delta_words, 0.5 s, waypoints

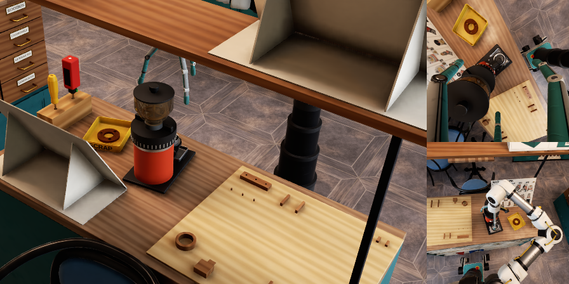R -64 865 1489, -1 100 -1, 100 1 -8, 175, tips 0 -97 200, 84 48 200, -83 48 200. Base. Camera 1991, 4 58 81, 100 -6 0

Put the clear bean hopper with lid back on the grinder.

R right 45 up 20 away 65 tipaway 0 close 1i500500500m500500500 B500500500
